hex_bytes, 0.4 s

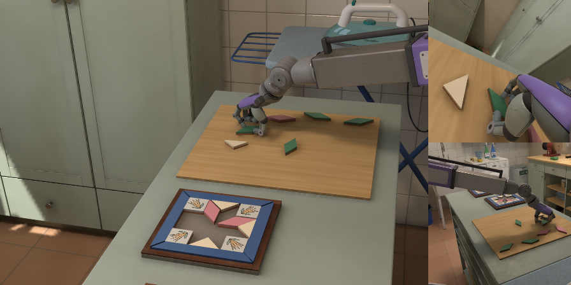R 66 807 1533, 0 100 0, -71 0 70, 11, tips 18 25 104, 18 69 105, 7 33 79, -8 30 72, -17 30 63. Base. Camera 814, -2 48 88, 100 4 0

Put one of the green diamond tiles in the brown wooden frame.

7FC800780800800800FFF7FD7F28098008008007FA7F97CC8037F07CA7FD80F7D4800800800
